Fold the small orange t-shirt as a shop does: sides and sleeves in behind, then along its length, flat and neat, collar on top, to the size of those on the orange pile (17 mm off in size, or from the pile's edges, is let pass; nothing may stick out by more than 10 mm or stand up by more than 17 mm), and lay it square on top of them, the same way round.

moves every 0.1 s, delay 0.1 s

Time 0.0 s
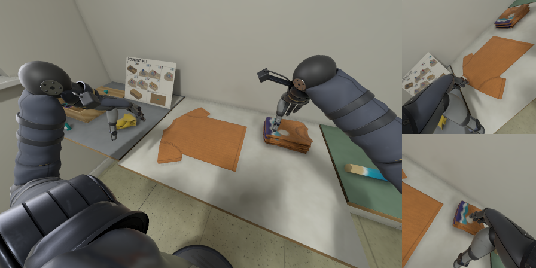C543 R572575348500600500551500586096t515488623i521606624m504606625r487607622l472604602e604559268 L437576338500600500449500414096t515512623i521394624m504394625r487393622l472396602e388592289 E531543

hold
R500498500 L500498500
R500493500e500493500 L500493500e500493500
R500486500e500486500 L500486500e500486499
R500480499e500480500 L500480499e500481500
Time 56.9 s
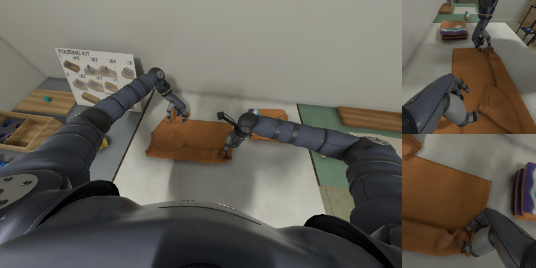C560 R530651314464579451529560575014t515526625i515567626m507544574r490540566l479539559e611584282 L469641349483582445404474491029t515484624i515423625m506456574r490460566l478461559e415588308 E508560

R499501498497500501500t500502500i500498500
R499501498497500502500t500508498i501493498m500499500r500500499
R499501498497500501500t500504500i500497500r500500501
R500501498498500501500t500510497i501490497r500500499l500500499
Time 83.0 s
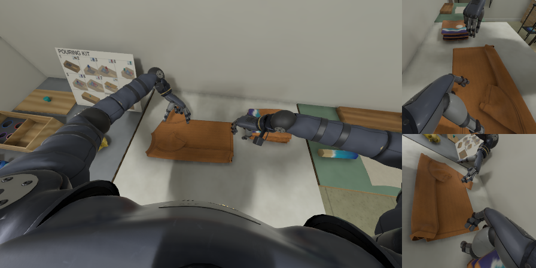C560 R546637327500600500429500571031t515524624i523570625m506570625r490540566l479539559e628567268 L469641350485582445404474487096t515509624i524396625m506395626r490460566l478461559e414588308 E508560

R499499506500508500500t501500500 L500498507502493501500t500499500i500503500m500503499
R499500507500509500500t501505499i500498499m500497499r500500499 L499499509504491502500t500493502i500504501m500502500
R499500509500510500500t500499500i500501500m500499500r500501500 L499499510504490502500t500496501i500503500m500502500
R500500510500512500500t500505499i500498500m500498499r500500499 L499498511504489502500t500494502i500503501m500503501
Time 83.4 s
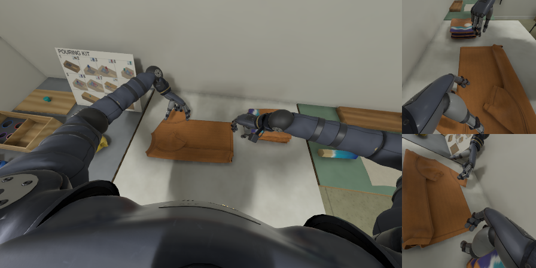C560 R546637330500600500437500578029t515525624i523569625m506569625r490540566l479539559e627569269 L469640353488584447407472477094t515508624i524399625m506398625r490460566l478461559e413588308 E508560

R500501510500514500500t500499501i500500501m500500501r500500501e495505506 L499499512505488503500t500485502i500508501m500509500r500499498l501499498
R499501511501515500500t500503500i500499500m500498500r500499500 L500499512506487503500t500499499i500504500m500504500r500499500l501500500
R499501511501515500500t500499501m500500501r500500501 L499499512506487503500m500504499r500500501l500500501
R499502510500515500500i500499500 L499500512506487502500t500507498i500500499m500503500
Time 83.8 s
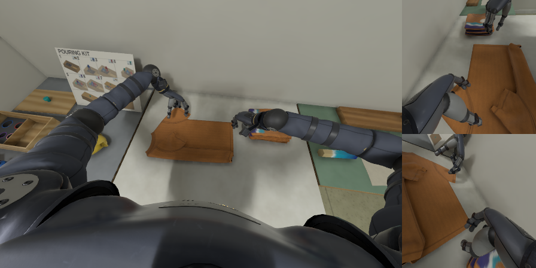C560 R546637335500600500455500589026t515526624i523568625m506568625r490540566l479539559e625572272 L469640358494587452414471459075t515496627i524406626m506405626r490459565l479461558e410587306 E508560

R499502510500515499500i500501500 L499500511506487502500t500500499i500502499m500505500
R499502510500515499500i500499500 L499501511505487503500t500496500i500503500m500505500
R499503510500516500500i500501500m500499500 L499501511505486503500t500492500i500505500m500505500
R498504510500516500500t500501500i500498500 L499502510506486503500t500496500i500505500m500505500
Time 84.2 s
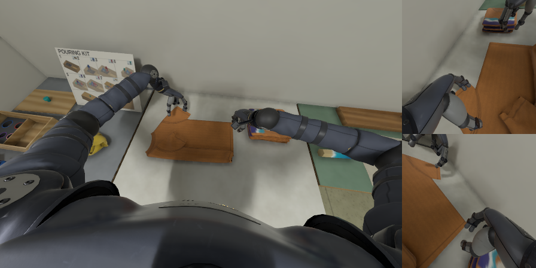C560 R546638339500600500477500597027t515526624i523568625m506567626r490540566l479539559e621576275 L469640364499591459425472440077t515500625i524408625m506409625r490460566l478461560e407587305 E508560

R498503509500515500500 L499502510506487503500t500497500m500505500
R499504508500515500500t500505499m500497499r500500499 L499502509506487502500t500497500i500505500m500505500
R498504508501515499500t500501500i500499500m500499500e487506511 L499503509506487502500t500493500i500505500m500505500
R498504508500515499500 L498503509506487503500t500497500i500505500m500505500
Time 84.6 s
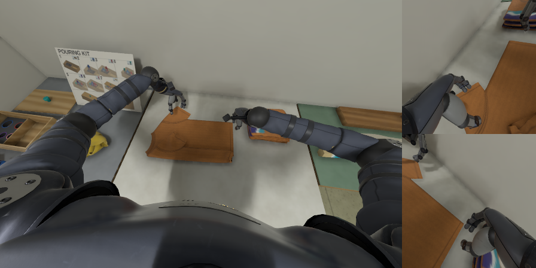C560 R545640343499600500501500600024t515527624i523567625m506566625r490540566l479539559e615581279 L469641369503594467441475423066t515495625i523413625m506415625r490460566l478461560e405588303 E508560

R498504508500515500500i500501500 L498504508505487503500t500494500i500505500m500505500e497499499
R498506507500515500500i500499500 L498505508505487503500i500505500m500505500
R498506507500515500500i500501500m500499500 L499504508506486503500t500493500i500505500m500505500
R498506507500515500500t500505499i500498500m500497499 L499505507506486503500t500496500i500505500m500505500
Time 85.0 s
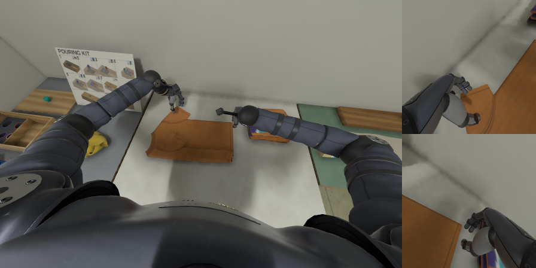C560 R544642347500600500527500596023t515528624i523566625m506565626r490540566l479539559e607585284 L468643374505597477461481410052t515488625i523420625m506422625r490460566l478461560e404588302 E508560

R498506507500515499500t500501500m500499500 L498505507506487503500t500493500i500505500m500505500
R497507507500515499500t500505499m500498499 L498506506506487503500t500496500i500505500m500505500
R497507506500515500500t500499500i500499500m500501500 L498507506505487503500t500496500i500505500m500505500
R497507505500515500500t500503499m500498499 L498507506505487502500t500495500i500505500m500504500
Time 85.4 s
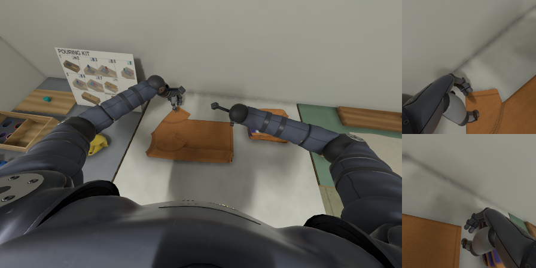C560 R543645350500600500546500589019t515530624i523565625m506564625r490540566l479539559e601588287 L467645377504599486479487403040t515482625i523426625m506427625r490460566l478461560e404590301 E508560

R498507505500514500500t500498500i500501500m500501500e483505507 L498507505506487502500i500505500m500505500
R498507504500513500500t500503500i500499500m500498500e485504507 L498507504505489503500t500495500i500505500
R498506504501512499500t500499501m500500501 L499506503504490503500t500495500i500505500m500504500
R498506503500510499500t500503500i500498500m500499500 L499505503503491502500t500494500
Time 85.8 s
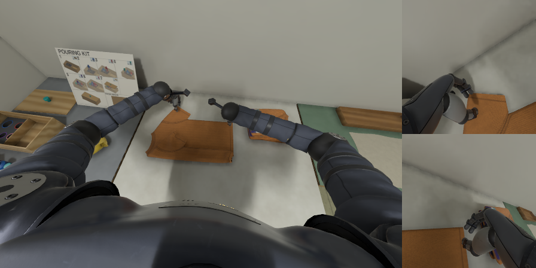C560 R542648352499600500564501577018t515531624i523565625m506563625r490540566l479539559e594591290 L466648379503600494498494400030t515477625i523432625m506433625r490460566l478461560e407593300 E508560

R498505502500508500500t500498500i500499500m500501500 L498505503503493502500t500491498i500504499m500505499r500500499l501500499
R499504501500506500500 L499504502503494501500t501479494i499510497m500511496r500500497l501500497
R499502501500505500500 L500503501502496501500t500497499i500501499m500501499r500500499l501500500
R499501501500503500500 L500502501501497501500t500495499i500503500m500502500r500500499l500500499
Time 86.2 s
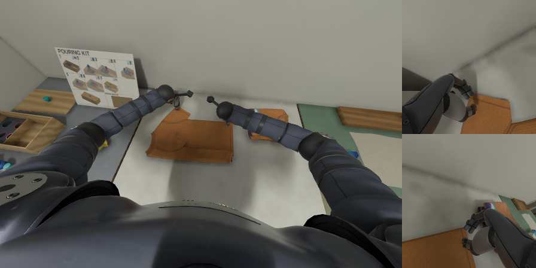C560 R541650353500600500574500568017t515531624i523563625m506563625r490540566l479539559e589593291 L465650381501600499510499401013t516466623i523438624m506439624r490460565l479461559e409596300 E508560

R500501501500502500500 Lt499510503i501495502m500494502r500500502l500500502
hold
Lm500497501l500500501
Li500499500
